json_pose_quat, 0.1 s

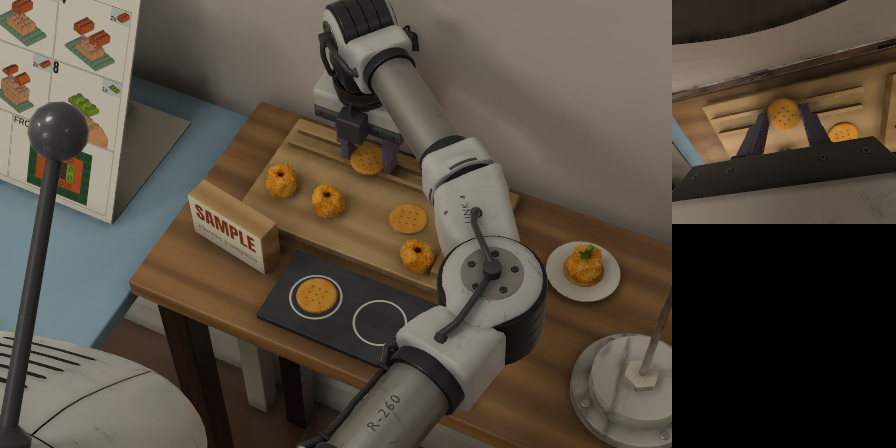R 842 236 813, 9 1 -100, 12 -99 0, 45. Camera 88 -256 1840, 50 36 -79, 56 -83 -3
{"arm": {"position": [0.842, 0.236, 0.813], "rotation": [0.003, -0.997, -0.062, -0.043], "gripper": 0.045}}

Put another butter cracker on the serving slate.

{"arm": {"position": [0.834, 0.230, 0.827], "rotation": [0.005, -0.997, -0.061, -0.044], "gripper": 0.042}}
